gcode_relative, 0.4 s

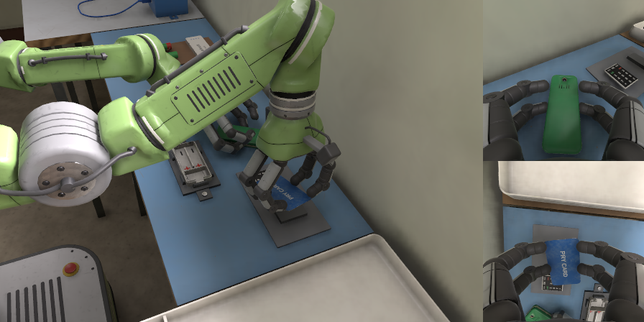R 568 -280 65, 0 -21 -98, -99 -12 2, 39, tips 18 -30 131, 18 25 131, -18 27 131, -18 -27 131. L 604 -73 19, 71 -46 -54, -54 -84 1, 39, tips 18 28 131, 18 -27 131, -18 -29 131, -18 30 131. Base. Camera 332 -585 513, 32 63 -71, 92 -40 5

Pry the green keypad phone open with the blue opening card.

T1 G91 G1 X2.2 Y19.2 Z-3.8 A0.0 B0.0 C0.0 S24.3
T2 G91 G1 X-6.8 Y14.8 Z0.1 A-0.2 B-0.4 C-22.5 S38.7
T2 M100 (middle) 0.0 1.2 -0.2
T2 M100 (ring) 0.0 -1.5 -1.1
